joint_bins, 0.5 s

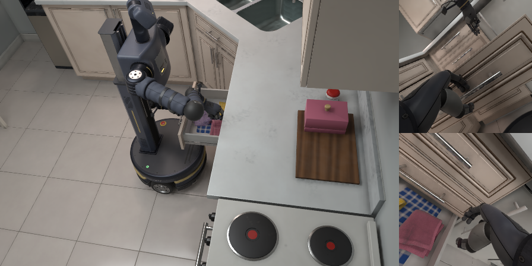R joints 85 23 -128 127 -159 83 -55, 405 -71 692, 7 0 -100, 100 1 7, 44, tips 15 17 125, 24 76 126, 6 76 125, -10 40 66, -22 40 59. L joints -38 15 -49 69 -129 -75 142, 130 111 489, 71 1 -71, -71 -1 -71, 34, tips 15 -22 125, 24 -71 126, 6 -72 126, -10 -40 66, -22 -39 60. Torso joints 573. Base. Camera 765 -1379 2196, -22 60 -77, 97 21 -11

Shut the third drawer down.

128 128 128 128 128 128 128 116 128 128 128 128 128 128 128 128 128 128 128 128 128 128 128 128 128 128 128 128 128 128 34 128 121 128 128 138 128 128 136 128 128 128 128 128 128 128 128 128 128 128
